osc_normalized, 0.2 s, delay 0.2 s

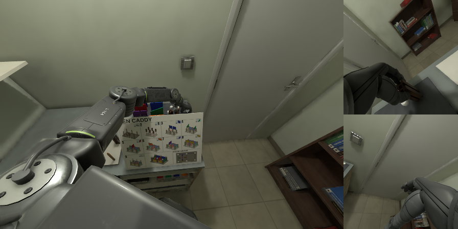R 525 -266 563, 0 0 -100, 100 0 0, 81, tips 13 -10 103, 18 89 104, 3 90 105, -11 90 102, -24 88 86. L 639 144 89, 0 0 -100, -55 83 0, 19, tips 13 -22 105, 20 -54 105, 5 -53 105, -9 -34 50, -18 -33 46. Base. Head 23 49. Camera 127 30 679, 61 26 -75, 39 -92 0

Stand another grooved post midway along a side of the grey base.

[0.000, 0.000, 0.000, 0.000, 0.000, 0.000, -1.00, 0.000, 0.000, 0.000, 0.000, 0.000, 0.000, 0.000, 0.000, 0.000, 0.000, 0.000, 0.000, 0.000, 0.000, 0.000, -0.027, 0.042, 0.125, 0.000, 0.000, 0.000, 0.90, 0.000, 0.000, 0.000, 0.000, 0.000, 0.000, 0.000, 0.000, 0.000, 0.000, -0.005, -0.010, -0.002, -0.007, -0.003, 0.000, 0.000, 0.000, 0.000, 0.000]
